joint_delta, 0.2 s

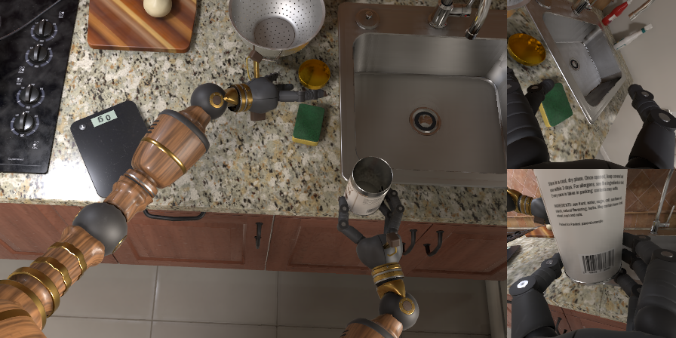R joints 43 -9 37 91 -53 -13, 778 70 174, 50 86 0, 86 -50 0, 70, tips 0 -44 145, 23 43 147, 0 44 147, -23 19 143. L joints 44 18 46 -114 40 -103, 866 344 171, 87 -34 -36, 0 -73 68, 102, tips 0 61 145, 23 -100 131, 0 -59 147, -23 -103 129. Torso joints 908. Camera 283 -82 1379, 28 27 -92, 73 -68 2

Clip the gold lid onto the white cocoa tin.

R498500505498500503485t500533492i500474496m500473496r500500500 L499490488500454528501t500500500i500497497m500500500r500500500
